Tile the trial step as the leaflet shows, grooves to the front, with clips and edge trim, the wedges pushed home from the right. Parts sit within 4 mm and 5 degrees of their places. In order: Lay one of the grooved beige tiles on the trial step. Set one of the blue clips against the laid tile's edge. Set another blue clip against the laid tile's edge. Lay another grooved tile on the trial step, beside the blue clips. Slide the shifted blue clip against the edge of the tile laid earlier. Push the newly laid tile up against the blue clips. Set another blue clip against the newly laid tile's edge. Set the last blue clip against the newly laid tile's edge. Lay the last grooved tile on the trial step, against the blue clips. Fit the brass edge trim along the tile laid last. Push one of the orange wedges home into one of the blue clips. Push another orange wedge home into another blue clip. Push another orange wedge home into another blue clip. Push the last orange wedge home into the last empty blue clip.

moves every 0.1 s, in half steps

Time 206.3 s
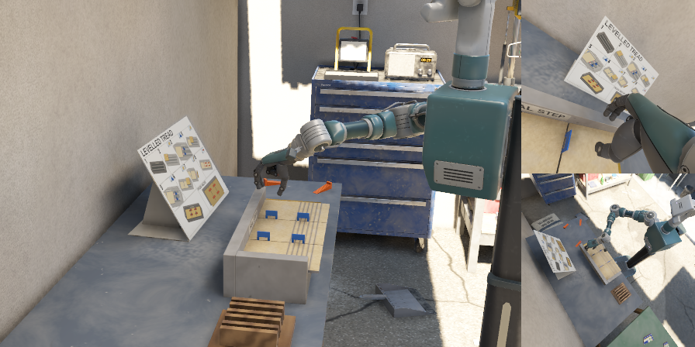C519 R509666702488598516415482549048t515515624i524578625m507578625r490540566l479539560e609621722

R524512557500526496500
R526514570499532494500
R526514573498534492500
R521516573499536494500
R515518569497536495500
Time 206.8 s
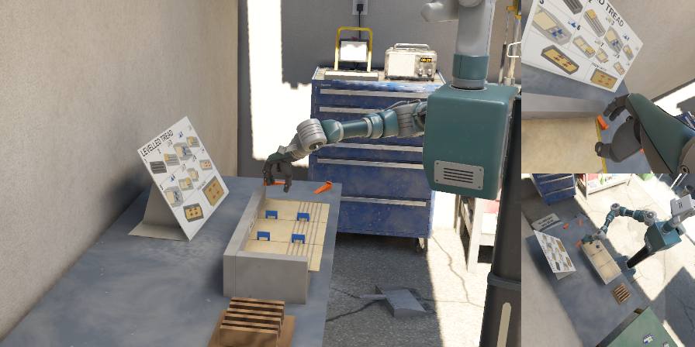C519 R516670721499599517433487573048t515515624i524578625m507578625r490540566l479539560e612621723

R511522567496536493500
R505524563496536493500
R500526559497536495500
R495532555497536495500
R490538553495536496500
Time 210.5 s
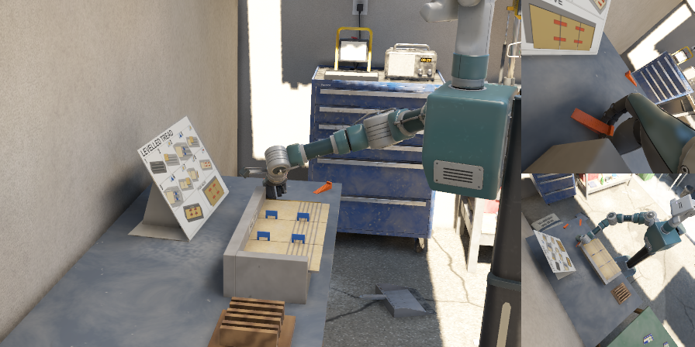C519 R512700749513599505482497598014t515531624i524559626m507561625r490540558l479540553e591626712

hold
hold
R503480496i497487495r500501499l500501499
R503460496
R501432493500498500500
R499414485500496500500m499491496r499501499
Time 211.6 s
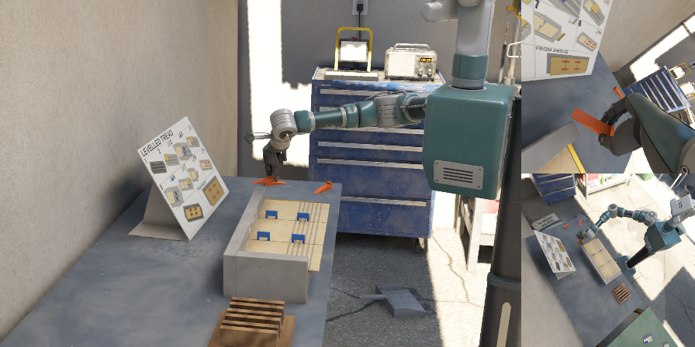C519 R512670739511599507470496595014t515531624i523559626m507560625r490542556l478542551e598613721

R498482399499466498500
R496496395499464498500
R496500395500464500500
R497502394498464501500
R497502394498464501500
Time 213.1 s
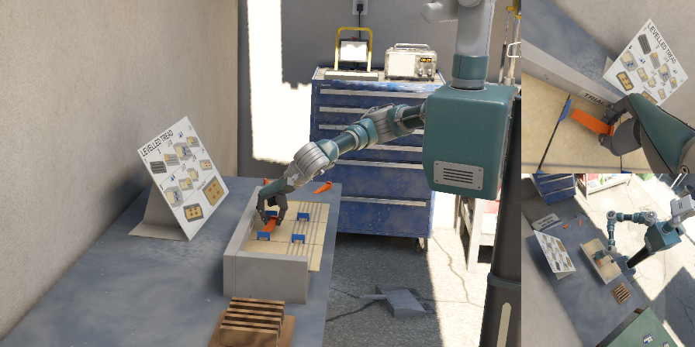C519 R510679671502599513410496543014t515531624i523559626m507560625r490542556l478542551e590622713

R502500499
hold
R501500497498500501500
R501502490500498504500
R503504485501496506500
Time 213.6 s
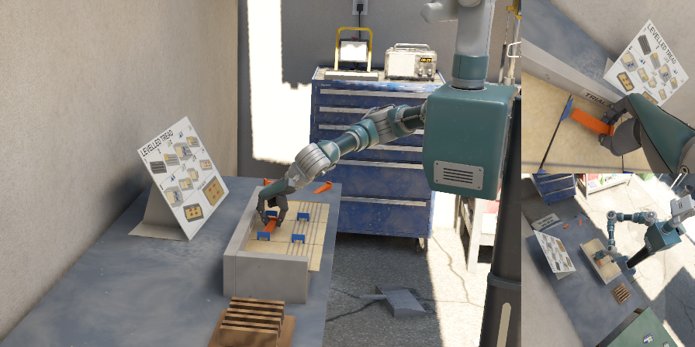C519 R510679671500599512409495542014t515531624i523559626m507560625r490542556l478542551e591622713

R501504481
R499502485
R501500486501500502500
R506500485
R505500488
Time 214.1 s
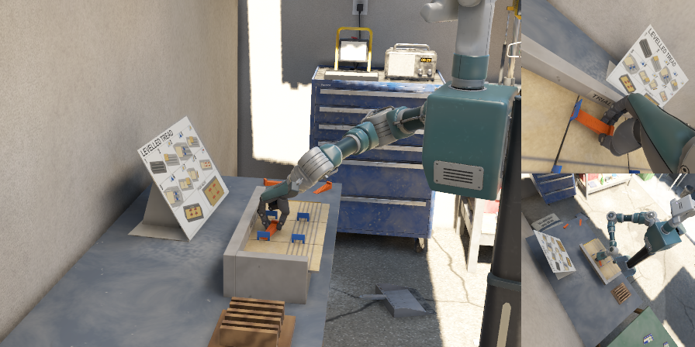C519 R510680666498599513409493541014t515531624i523559626m507560625r490542556l478542551e590624712

R500500491
hold
hold
hold
R492498493501486502500
R482500487501474502500
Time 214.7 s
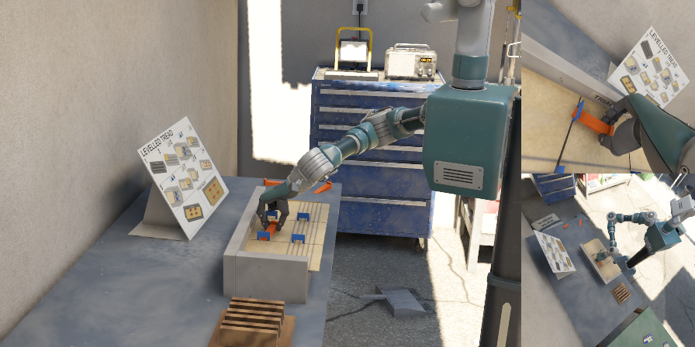C519 R509680665497599513408492537014t515531624i523560626m507560625r490542556l478542551e589624712

R480500479501472502500
R484500475500476500500
R490500473500484500500
R494500476500490500500
R497500481
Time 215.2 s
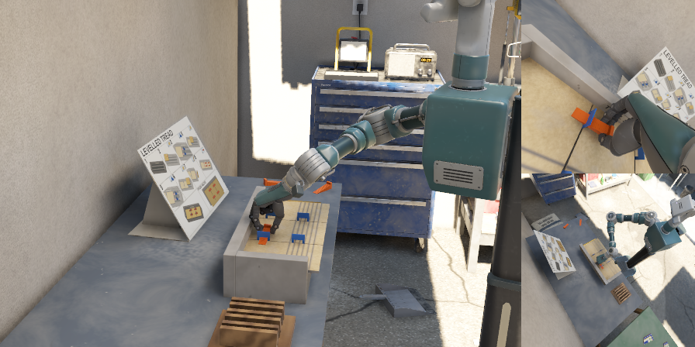C519 R505680660494599513402492519014t515531624i523559626m507560625r490542556l478542551e587622711

R497500486t503522493m499492497r500501499
R499500489
hold
R499498494
hold
hold
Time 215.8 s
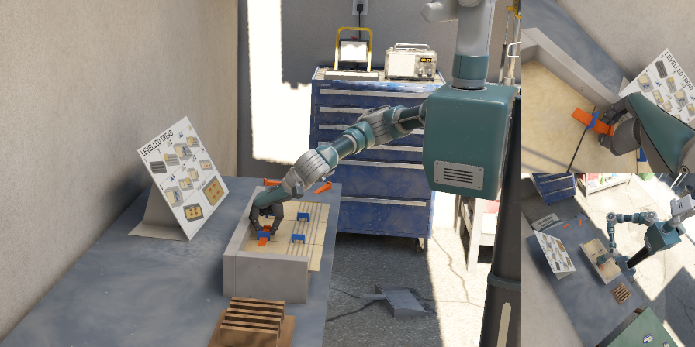C519 R505680659494599513402492519014t515531624i523559626m506560625r490543556l478542551e587623710

R499498494500496500500
R498498492500494500500
R498498492500494500500
R496498493
R496498493498496501500
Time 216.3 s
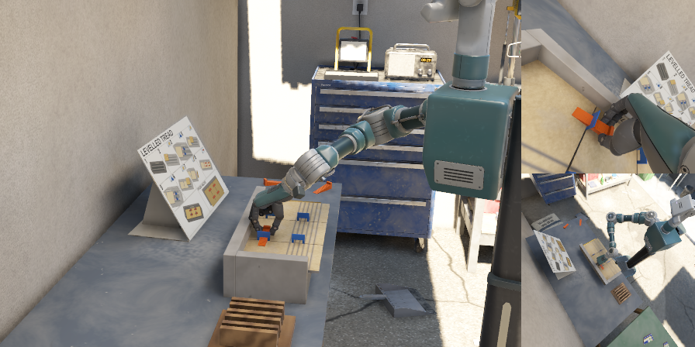C519 R505680659494599513402492516014t515530625i523559626m506559625r490543556l478542551e587622711

hold
R498498492500498500500
hold
hold
hold
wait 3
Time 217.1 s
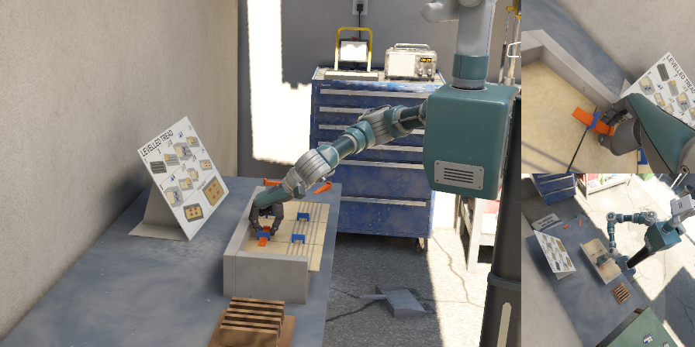C519 R505681658493599513402491516014t515530625i523559626m506559625r490543556l478542551e587622711

R496498493t502519494i499488496m500494498
Rt501508498i500495498m500498499
R496496493t500499500i499500500m500501500
R496494493t500499500i499501500
R497488495t500499500i499502500m500503500
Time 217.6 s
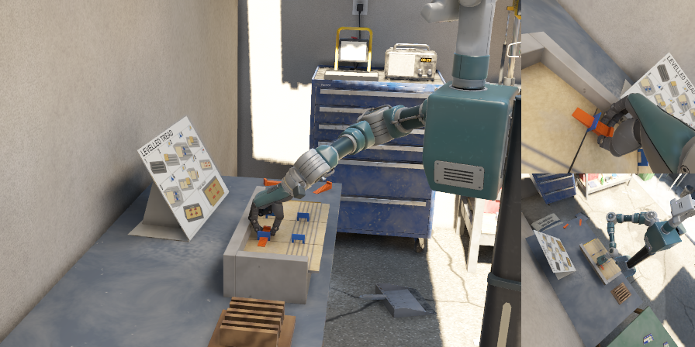C519 R504680657493599512402491515018t515527625i523560626m505559625r490543556l478542551e586622710

R499482498t500499500i500503500m500504500
R500486500t500497500i500505500m500507500r500500501
Rt500493500i500511500m500512500r500499502l500500503
R502498499t500495500i500509500m501513500r500498506l500499504
Rt500498499m501514500r500499504l501497504
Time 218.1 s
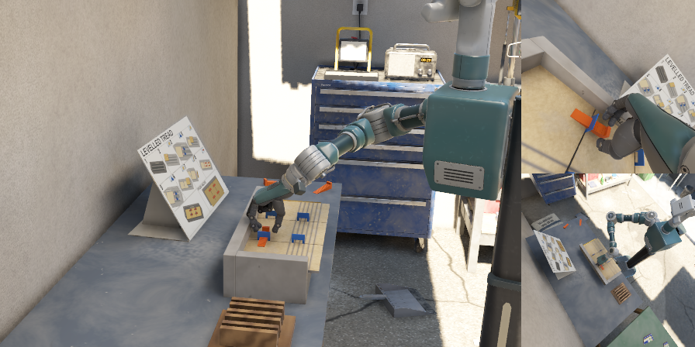C519 R505678657494599512401492515032t515521625i523571626m506566623r490541560l478541554e586621711

Ri501501499m501513501r500499506l501498504
Rt500502499i501499499r500499505l501499504
R496480502t500496500i500504499m501519502
R497458506500502500500t500493500i500507500m501523502r500500502
R505454531499510498500m501523501l500500501
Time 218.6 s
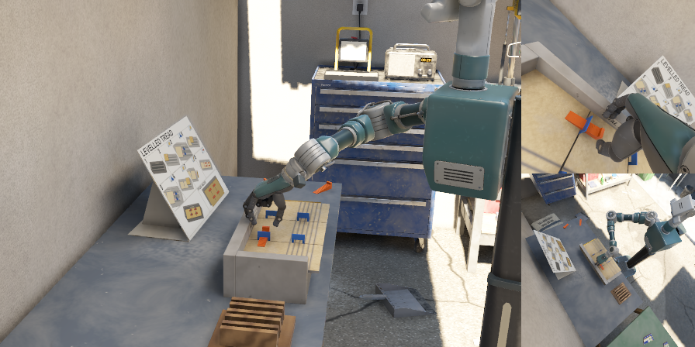C519 R505672659494599512402492516048t515518624i524576625m507586625r490540566l479539559e586619712

R523468560498520496500m500502500
R538482582498528496500m499492500
R542494595497532495500m499489501
R542502598497532495500
R541504601499532494500
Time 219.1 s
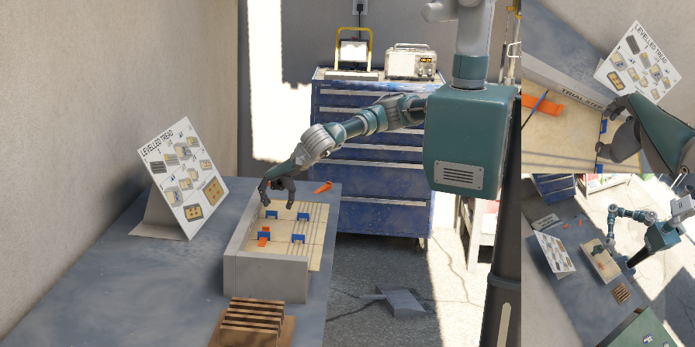C519 R513670681500599510408496540048t515515624i524578625m506579625r490540566l478539560e599614721

R539504602499530494500
R539506602499528494500
R540510599499526494500
R542514598499524494500
R540516599502522495500
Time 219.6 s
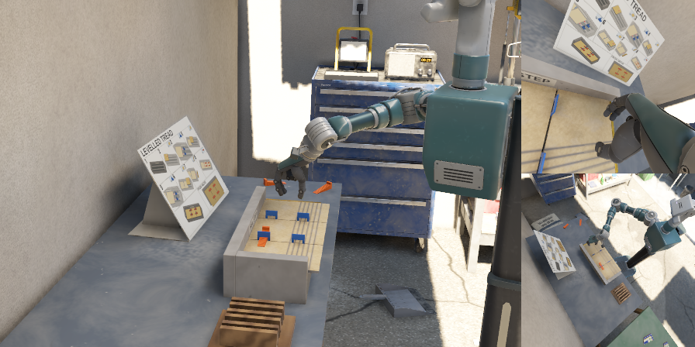C519 R526673712509599507423502564048t515515624i524578625m506578625r490540566l478539560e615611726

R540516599503520496500
R542516598503516496500
R542516598503514496500
R540516599503512496500
R540516599505510497500
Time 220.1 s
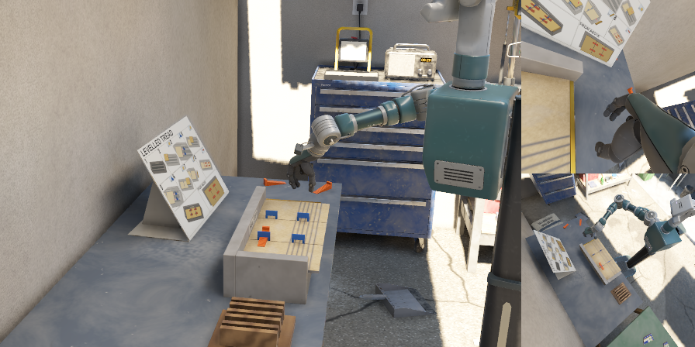C519 R536678740514599507432504574048t515515624i524578625m506578625r490540566l478539560e627609728

R542516598505506497500
R542518598505504497500
R542518598506502499500
R542516598507500501500
R542514598507498501500
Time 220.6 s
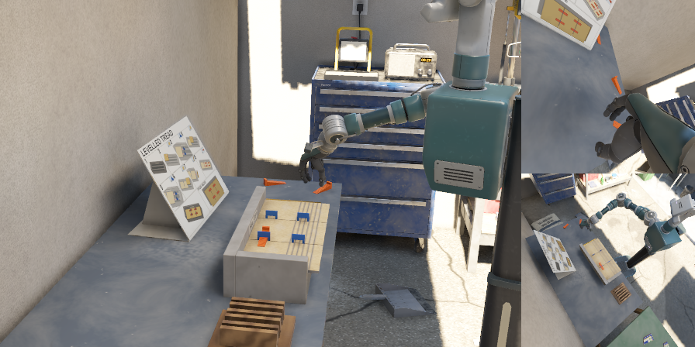C519 R546683765515598511434501575048t515515624i524578625m506578625r490540566l478539560e634607729

R542516598509498500500
R542518598510496501500
R541516596510494501500
R541514596510492501500
R541516592508492502500
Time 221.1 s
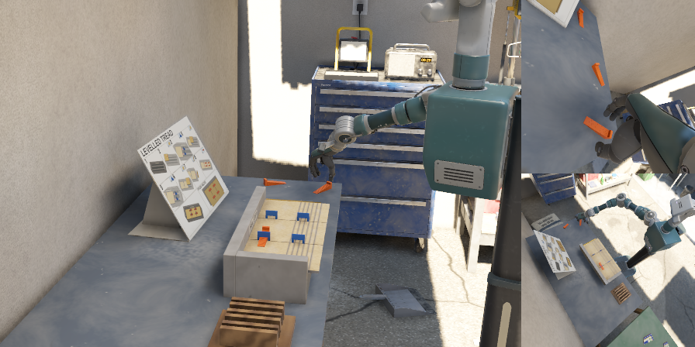C519 R557687792514597520431496572048t515515624i524578625m506578625r490540566l478539560e635609728

R534514575508494502500
R524510553508496502500
R513504527
hold
hold
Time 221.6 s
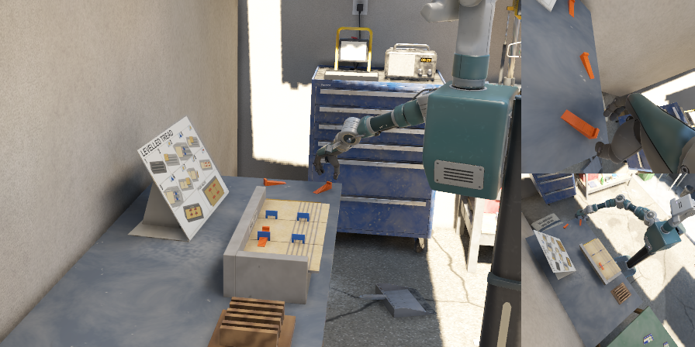C519 R563690806512596524428492569048t515515624i524578625m506578625r490540566l478539560e632611728

hold
hold
hold
R501498493
hold
hold
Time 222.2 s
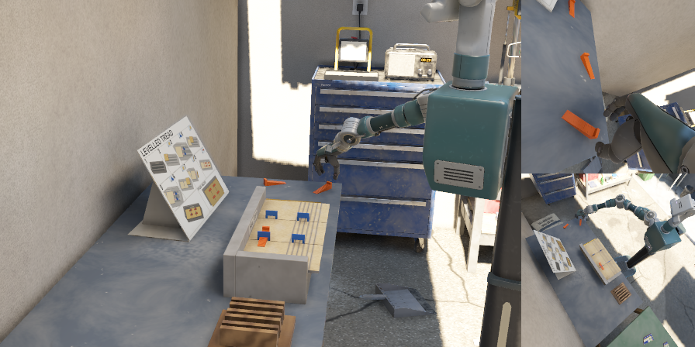C519 R563690806512596524429492569048t515515624i524578625m506578625r490540566l478539560e632611728

R502516495501496502500i500499500m500499500
R502532495t500504500i500495500m500495500
R502538495m500495500
R500532496503498501500t500504500i500495500m500495500
R502524495t500504500i500495500m500495500
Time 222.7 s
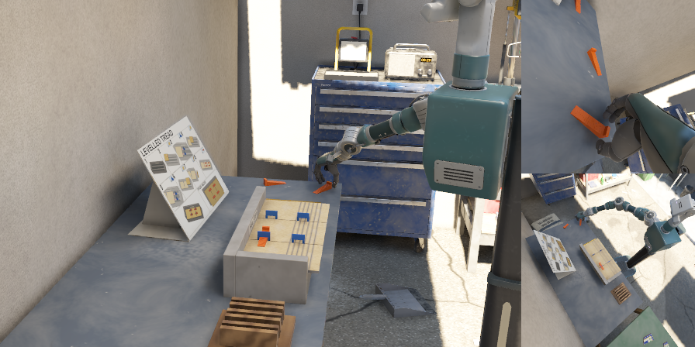C519 R563699806511596526427490567038t515519624i524572625m506573625r490540566l478539560e630615727

R502512495i500496500m500495500
R502504495t500503500i500496500m500495500
Rt500503500i500496500m500495500
Rt500504500i500496500m500495500
Rt500504500i500495500m500495500
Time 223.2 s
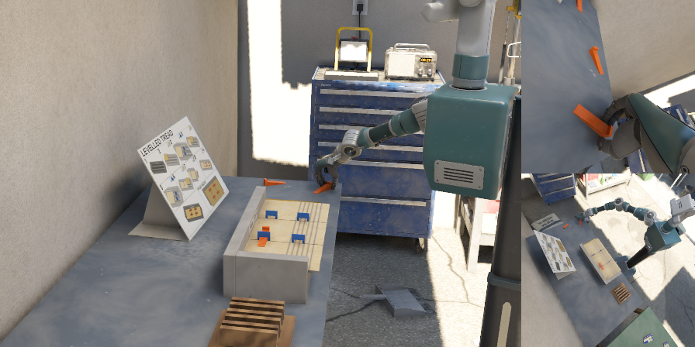C519 R563700806511596526427490567025t515524624i524565625m506564626r490540566l478539560e629616726

Rt500504500i500495500m500495500
Rt500504500i500495500m500494500
Rt500504500i500495500m500494500
Rt500501500i500495500m500494499
Ri500499500m500498499
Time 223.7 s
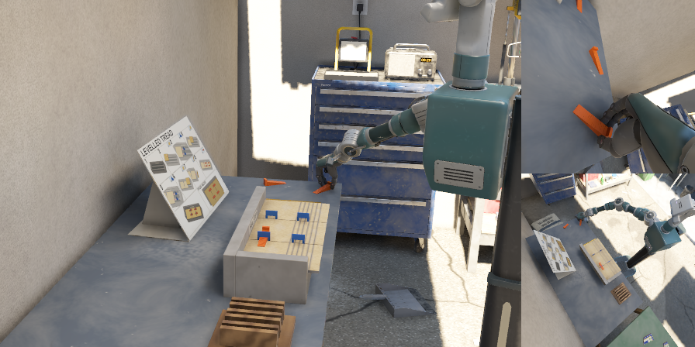C519 R563700806511596526427490567017t515526625i524559626m506558626r490540566l478539560e629616726

Rt501510498i499497499m500496498r500500499l501500499
R502496495t502519495i498494498m500493497r500500497l501500497
R502480495t502523492i498491496m499490495
R498460492t502521493r500500497l501500497
R491440480500504500500t501522493i498489496m499488494r500500497l501500497
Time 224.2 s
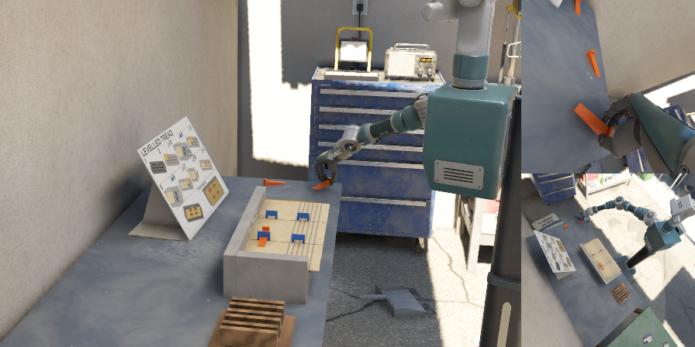C519 R562696805511596526427490567014t516529624i523559625m506558626r490540563l479539556e631614727

R481426460500508500500
R468432440500514500500m500488495r500500497l500500498
R457444425500518500500
R451454417500518500500i499489496r500501497l500501498
R451456417500518500500
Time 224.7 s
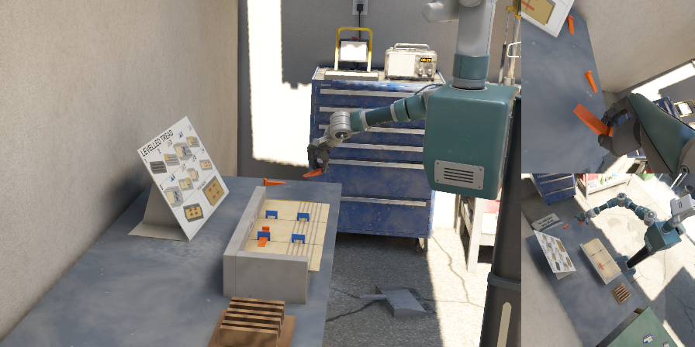C519 R552679787514596524437490577014t515529624i524559625m507558626r490540558l479540553e636608728

R450458416498520501500
R450458416498520501500r500501499l500501499e462494502
R452458415499520498500
R453458417499518498500
R454460420500518500500t502522493i498490497r499501499l500501499
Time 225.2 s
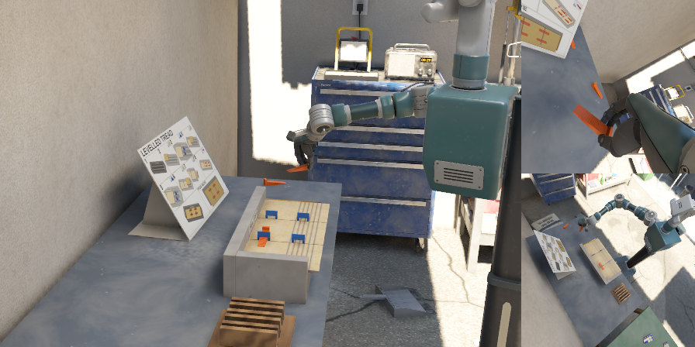C519 R539668765517596521453490587014t515529624i524558625m507558626r490541557l479541551e626607729

R457462425500518500500
R466470441500514500500
R478480460499508498500
R491488480499504498500
R498496492
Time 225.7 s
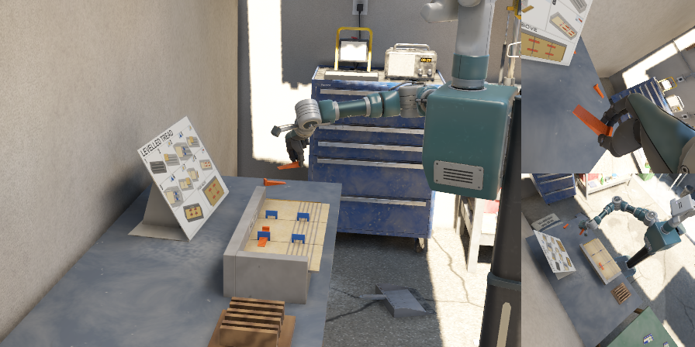C519 R532662754519596519461490592014t515529624i524558626m507558626r490542556l478542551e616607727

hold
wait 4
R500498500
hold
hold
hold
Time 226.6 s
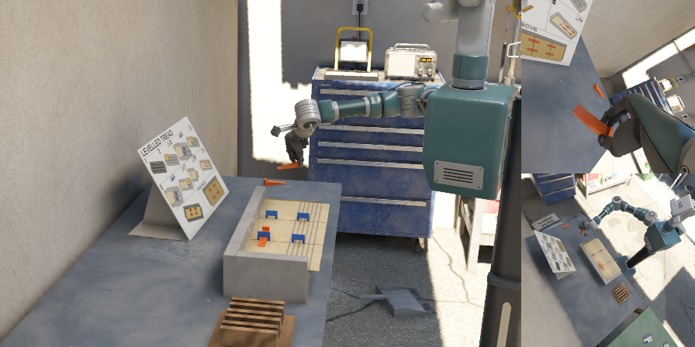C519 R532662755519596519461490592014t515529624i524558626m507558626r490542556l478542551e616607727

B499499501
B497495506
B494491512
B491486519
B489481524
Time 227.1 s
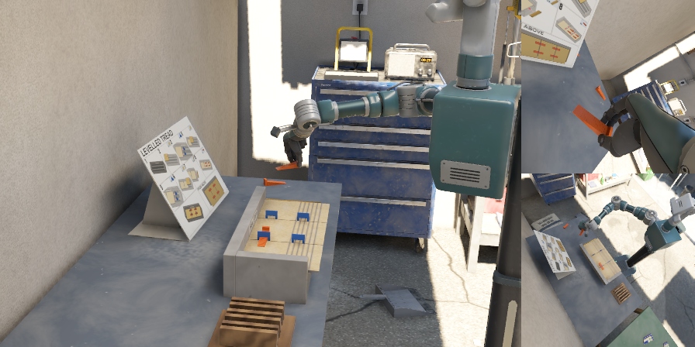C519 R530662753519596519458490590014t515529624i524558626m507558626r490542556l478542551e616607729

B486476530
B483472536
B481468541
B479464546
B478461550
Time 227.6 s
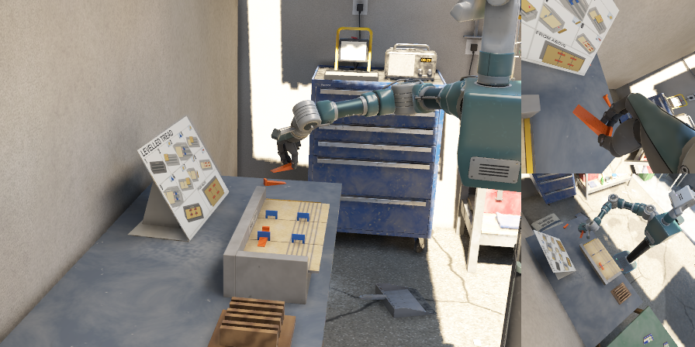C519 R525662748515596522444490582014t515529624i524558626m507558626r490542556l478542551e613607737

B476458555
B474455558
B473452561
B472450563
B471448566
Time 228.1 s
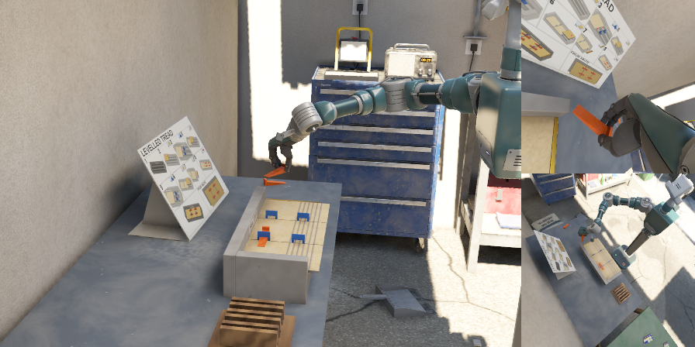C519 R519662740510596525429490569014t515529624i524558626m507558626r490542556l478542551e607607747

B471447567
B471447568
B470447568
B470447568
B471447567
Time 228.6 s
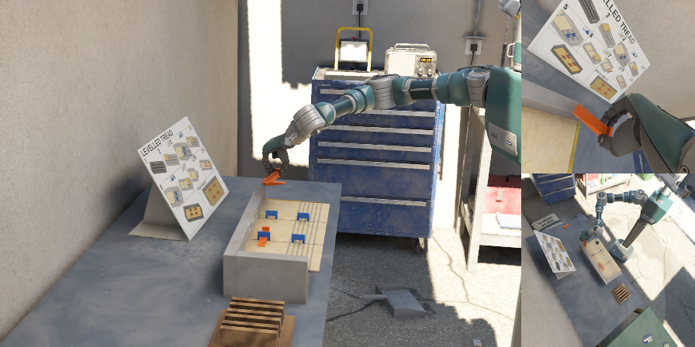C519 R513662728504596526413490549014t515529624i524558626m507558626r490542556l478542551e597607757

B472448565
B472450563
B473453561
Rt503522493m498488494r500501499 B474456558
B476458554
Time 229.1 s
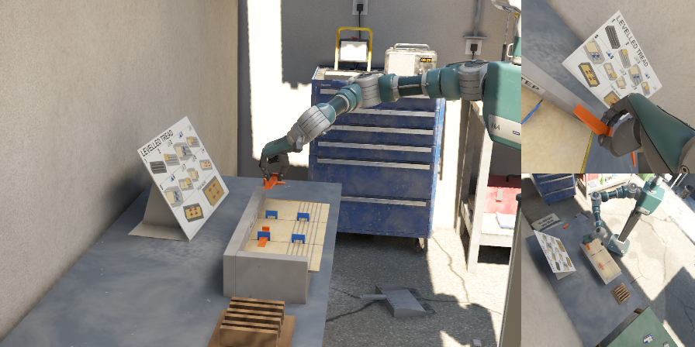C519 R512662715497596527404490525014t516529624i524559626m506558626r490543556l478542551e586607764

B478461550
B480465545
B482469540
B484473535
B486477530
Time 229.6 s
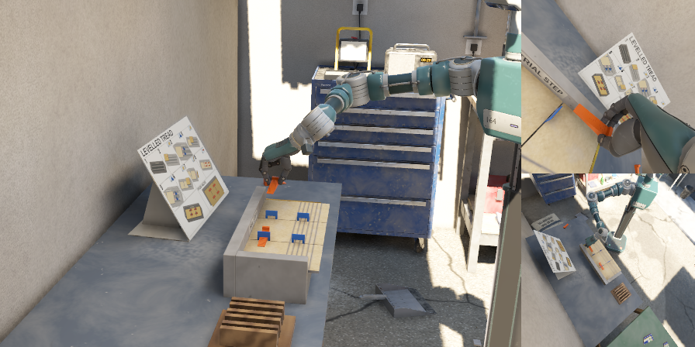C519 R512662707493596526401490510014t516529624i524559626m505557626r490543556l478542551e577607767

B488482524
B491487517
B495492511
B498496505
hold
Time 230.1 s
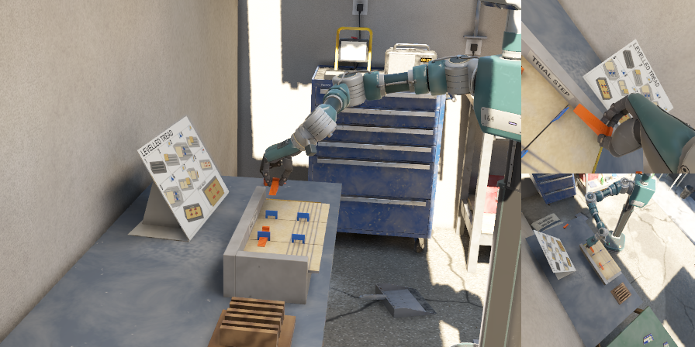C519 R512662705492596525401490505014t516529624i524559626m505557626r490543556l478542551e574607768

hold
hold
hold
R513502482500504500500t501522493i498490496m500489495
R524506460500508500500
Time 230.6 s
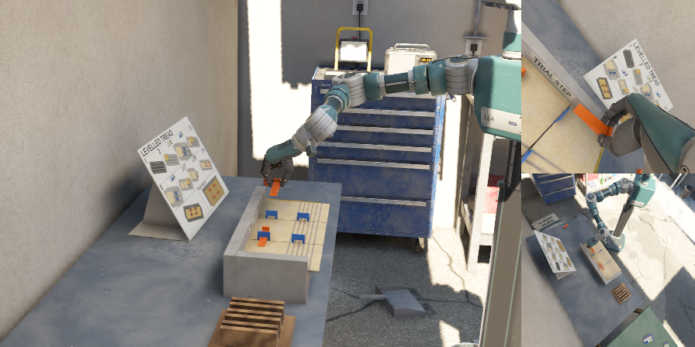C519 R513662704492596525401490506014t516529624i524559626m505557626r490543556l478542551e573607767

R535508438501510502500
R543510424501514502500
R548512417500516500500
R547514415500516500500e494502410
R547514415501516502500e495480403
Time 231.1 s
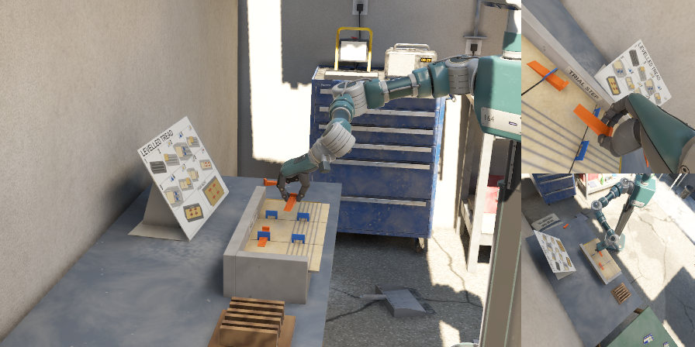C519 R525667681495596526403490520014t515529624i523559625m506557626r490543556l478542551e571611747

R546516416499516503500e500474402
R541530428498514501500e508494414
R532544446500512500500e516520428
R521546471
R508538489
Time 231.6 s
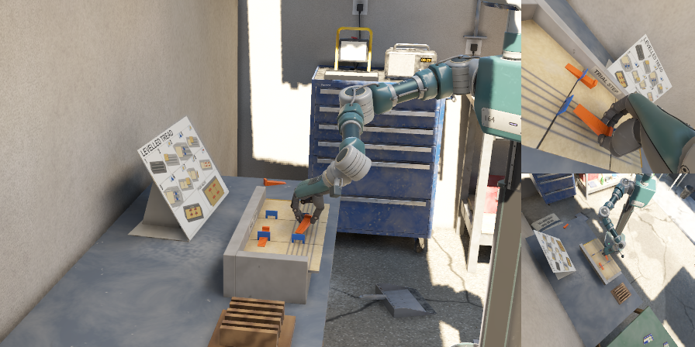C519 R533676667497596527405489530014t515529624i523559625m506557626r490543556l478542551e573611727

R502520499
R504506500
hold
hold
R501502493499498503500
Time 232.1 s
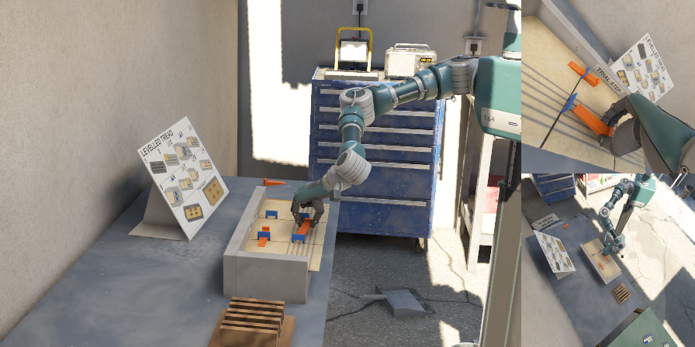C519 R533678667497596526405489530014t515529624i523559625m506557626r490543556l478542551e574612726

R501506486497496504500
R501506486
R501504486
R504502486
R509500486t500522493
